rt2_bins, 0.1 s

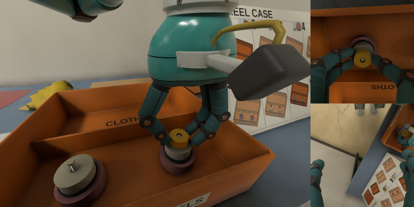R 293 -83 343, 0 0 -100, 0 100 0, 126, tips 0 -75 146, 12 74 147, -12 74 147. L 292 129 71, 4 2 -100, -83 55 -2, 29, tips 0 24 145, 12 -23 147, -12 -22 146. Base. Head 45 30. Camera 172 64 201, 61 61 -50, 71 -71 0

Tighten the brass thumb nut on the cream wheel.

0 128 128 128 128 128 128 0 128 128 128 128 128 128 128 128 128 128 128 128 125 128 152 197 128 128 128 128 128 128 128 128 128 128 128 128 128 128
